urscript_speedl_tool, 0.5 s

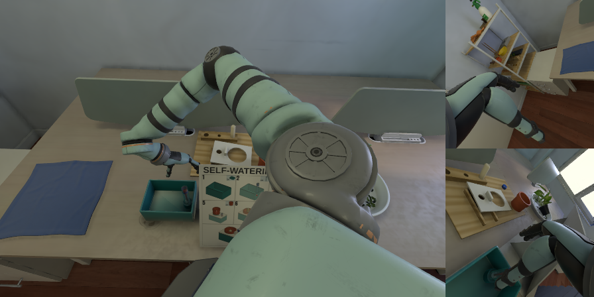R -119 565 388, 1 100 -3, 97 0 25, 81, tips 13 -10 104, 18 88 104, 3 89 105. L -546 92 -186, 0 100 0, 80 0 -59, 81, tips 13 10 103, 18 -89 104, 3 -90 105. Base. Head -54 48. Camera 1485, 2 75 66, 100 -3 0

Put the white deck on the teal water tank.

speedl(in_tool([0.056, 0.008, 0.000, 0.01, -0.03, 0.71]), a=5) # right
rq_move(0) # right
set_thumb([0.000, 0.000, 0.000]) # right
set_index([0.000, 0.000, 0.000]) # right
set_middle([0.000, 0.000, 0.000]) # right
speedl(in_tool([0.001, 0.000, 0.000, 0.00, 0.00, 0.00]), a=5) # left
rq_move(0) # left
set_thumb([0.000, 0.000, 0.000]) # left
set_index([0.000, 0.000, 0.000]) # left
set_middle([0.000, 0.000, 0.000]) # left
set_base([0.000, 0.000, 0.000])
set_head([0.00, 0.00])
